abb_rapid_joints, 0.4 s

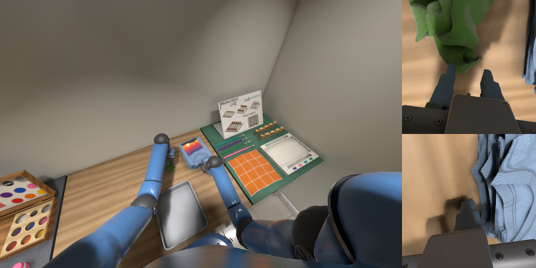R joints -10 4 93 4 -72 -98, 544 -120 23, 40 13 -90, 86 27 43, 0. L joints -12 28 72 0 -100 6, 594 107 78, 0 0 -100, -10 -99 0, 40. Torso joints 720. Base. Camera 108 -14 845, 66 -12 -74, -18 -98 0
T_ROB_R: MoveAbsJ [-10.0,3.6,93.2,3.7,-71.8,-97.7], vmax, fine, tool0;
T_ROB_R: g_MoveTo 0.0;
T_ROB_L: MoveAbsJ [-12.0,28.4,71.7,0.0,-99.8,6.1], vmax, fine, tool0;
T_ROB_L: g_MoveTo 40.2;
Set_torso [719.8];
Set_base [0.0,0.0,0.0];

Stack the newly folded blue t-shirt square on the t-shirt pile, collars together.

T_ROB_R: MoveAbsJ [-10.3,6.0,90.2,3.6,-71.2,-97.5], vmax, fine, tool0;
T_ROB_L: MoveAbsJ [-11.9,28.4,71.5,0.0,-99.7,6.1], vmax, fine, tool0;
